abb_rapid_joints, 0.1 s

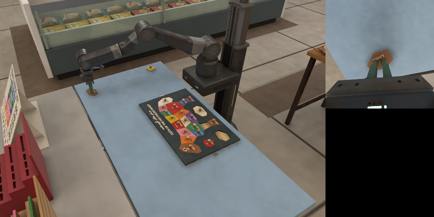R joints 10 75 26 0 79 -1, 787 -192 24, 0 0 -100, 15 99 0, 13. Torso joints 430. Base. Camera 1014 1163 945, -36 -68 -64, -88 48 -1
MoveAbsJ [9.8,75.1,26.1,-0.1,78.6,-1.3], vmax, fine, tool0;
g_MoveTo 13.1;
Set_torso [430.0];
Set_base [0.0,0.0,0.0];

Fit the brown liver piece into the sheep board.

MoveAbsJ [9.7,73.6,26.4,0.0,79.9,-1.2], vmax, fine, tool0;
g_MoveTo 0.3;
Set_base [0.1,-0.2,0.0];
